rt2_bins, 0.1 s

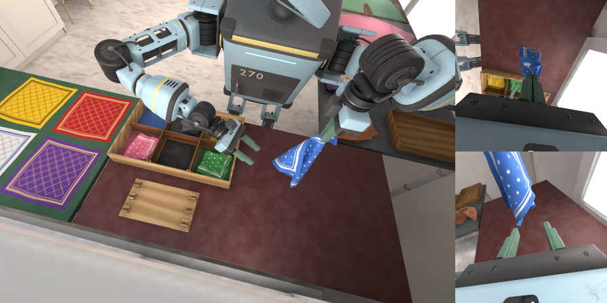R 427 18 209, 19 89 -42, 98 -21 0, 50. L 429 176 386, 1 -1 -100, 100 3 1, 2. Base. Camera 788 -37 793, -51 -4 -86, -22 97 9

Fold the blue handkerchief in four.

0 128 128 128 128 128 128 140 128 128 128 128 128 128 253 128 128 128
